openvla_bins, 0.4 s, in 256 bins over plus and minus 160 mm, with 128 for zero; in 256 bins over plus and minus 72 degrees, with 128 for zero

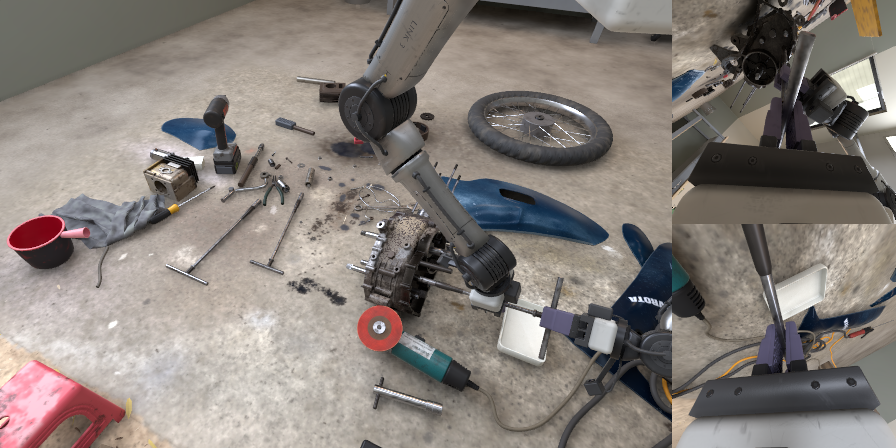R 329 159 808, 40 54 74, 45 -82 35, 9. L 407 179 752, -79 -20 58, -56 -14 -82, 10. Base. Camera 839, 0 -74 -68

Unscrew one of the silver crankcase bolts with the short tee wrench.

128 128 128 128 128 128 0 128 128 129 199 146 76 0 128 128 128
